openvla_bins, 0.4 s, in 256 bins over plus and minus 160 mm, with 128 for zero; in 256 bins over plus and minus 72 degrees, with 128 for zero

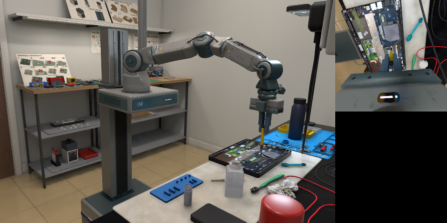R 366 69 972, -1 98 22, 64 17 -75, 10. Base. Camera 409, 2 -97 -23

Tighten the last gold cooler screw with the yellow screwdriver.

129 128 126 127 206 145 0 128 128 128
